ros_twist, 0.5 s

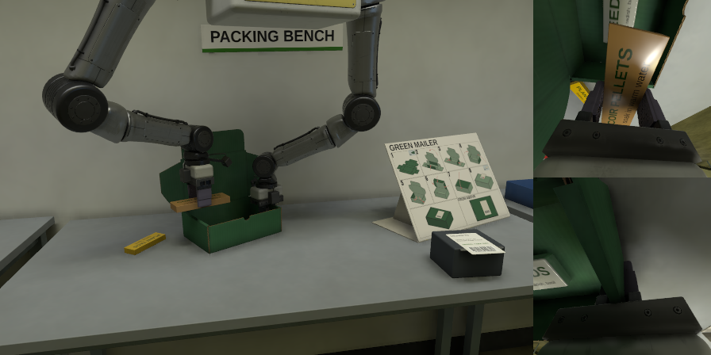R 260 -67 831, 0 0 -100, 20 -98 0, 9. L 213 161 938, 0 0 -100, -99 -13 0, 51. Base. Camera -803 417 1245, 88 -40 -24, -42 -91 -3

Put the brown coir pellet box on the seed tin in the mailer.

right_twist: {linear: {x: 0.000, y: 0.000, z: 0.000}, angular: {x: 0.00, y: 0.00, z: 0.00}}
right_gripper: {position: 0.009}
left_twist: {linear: {x: 0.057, y: -0.155, z: -0.072}, angular: {x: -0.01, y: 0.00, z: 0.12}}
left_gripper: {position: 0.049}
cmd_vel: {linear: {x: 0.000, y: 0.000}, angular: {z: 0.000}}
